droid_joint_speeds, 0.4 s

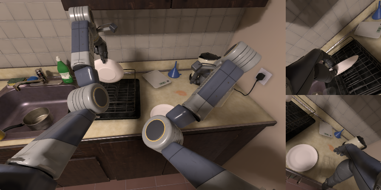R joints -34 77 56 91 -44 -99 -45, 578 -199 1190, 0 0 -100, 99 14 0, 96, tips 15 -12 123, 21 106 124, 4 106 125, -13 107 122, -28 104 102. L joints -2 88 23 37 -23 -90 -6, 716 259 1240, -8 -1 -100, -99 -12 8, 0, tips 15 -42 123, 22 -55 124, 8 -54 124, -10 -43 56, -22 -42 51. Torso joints 690. Camera 119 8 1558, 74 6 -67, 8 -100 0

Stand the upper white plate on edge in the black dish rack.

[0.00, 0.00, 0.00, 0.00, 0.00, 0.00, 0.00, 0.00, 0.000, 0.000, 0.000, 0.000, 0.000, 0.000, 0.000, 0.000, 0.000, 0.000, 0.000, 0.000, 0.000, 0.000, 0.000, -0.02, -0.14, 0.03, 0.18, 0.04, -0.03, -0.05, 1.00, 0.000, 0.000, 0.000, 0.000, 0.000, 0.000, 0.000, 0.000, 0.000, 0.000, 0.000, 0.000, 0.000, 0.000, 0.000, 0.000]
